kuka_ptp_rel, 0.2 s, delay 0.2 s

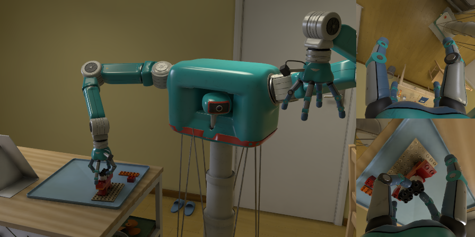R joints 59 81 -94 118 73 -55 121, 331 -385 96, -1 1 -100, 40 -92 -1, 27, tips 0 -20 111, 76 0 122, 0 20 110, -75 0 122. L joints 95 92 -63 94 -68 114 -61, 385 447 519, 0 0 -100, 0 -100 0, 126, tips 0 73 123, 73 0 123, 0 -73 123, -73 0 123. Torso joints 609. Base. Camera 1367 673 779, -80 -53 -29, -55 84 0

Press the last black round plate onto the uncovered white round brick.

R: PTP_REL {A1 1.13, A2 1.20, A3 0.70, A4 1.43, A5 1.33, A6 -1.31, A7 -0.22}
R: GRIP(51.9)
R: SET_thumb({thumb_x 0.0, thumb_y -9.2, thumb_z 5.6})
R: SET_index({index_x 11.2, index_y 0.0, index_z -5.4})
R: SET_middle({middle_x 0.0, middle_y 12.5, middle_z 8.5})
R: SET_ring({ring_x -10.4, ring_y 0.0, ring_z -5.4})
L: PTP_REL {A1 -0.02, A2 -0.02, A3 -0.02, A4 -0.05, A5 -0.03, A6 -0.02, A7 -0.05}
